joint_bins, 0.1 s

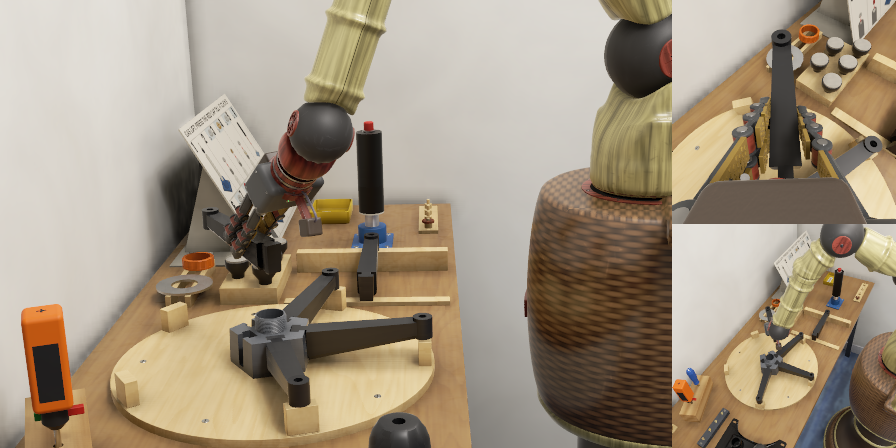R joints -30 21 32 105 89 -43 -29, 606 115 161, 58 -46 -67, -62 -79 0, 28. Torso joints 243. Base. Camera 86 1429 582, 27 -92 -28, -96 -27 -4

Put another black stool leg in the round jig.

126 131 130 124 117 131 131 36 128 128 128 128
